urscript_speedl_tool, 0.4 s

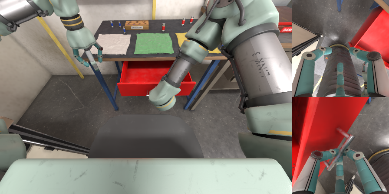R 53 489 342, -1 81 59, 0 59 -81, 0, tips 0 -11 144, 5 0 145, -5 0 144. L -240 291 388, 0 100 0, 50 0 87, 51, tips 0 34 147, 29 -17 147, -29 -17 147. Base. Head 0 55. Camera 1188, -1 82 57, 100 1 0

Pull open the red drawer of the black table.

speedl(in_tool([0.000, 0.000, 0.006, 0.00, 0.00, 0.00]), a=5) # right
rq_move(208) # right
set_thumb([0.000, -0.009, 0.002]) # right
set_index([0.015, -0.001, 0.005]) # right
set_middle([-0.016, 0.001, 0.004]) # right
speedl(in_tool([0.000, 0.000, 0.000, 0.00, 0.00, 0.00]), a=5) # left
rq_move(162) # left
set_thumb([0.000, 0.000, 0.000]) # left
set_index([0.000, 0.000, 0.000]) # left
set_middle([0.000, 0.000, 0.000]) # left
set_base([0.000, 0.000, 0.000])
set_head([0.00, 0.00])
